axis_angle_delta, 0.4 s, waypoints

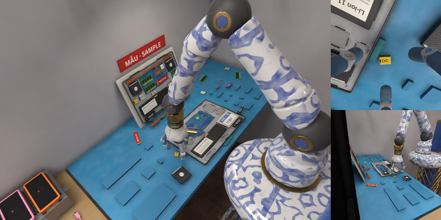R 435 83 53, 1 0 -100, 5 100 0, 68, tips 0 -42 146, 36 21 146, -36 21 146. Base. Camera 40 474 775, 56 -49 -67, -73 -67 -12

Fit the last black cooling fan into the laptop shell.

position: -6.8 7.4 -0.2; rotation: 0.02 0.12 -0.99 3.6; gripper: 6.8; thumb: 0.0 0.0 0.0; index: 0.0 0.0 0.0; middle: 0.0 0.0 0.0
base: 0.0 0.0 0.0
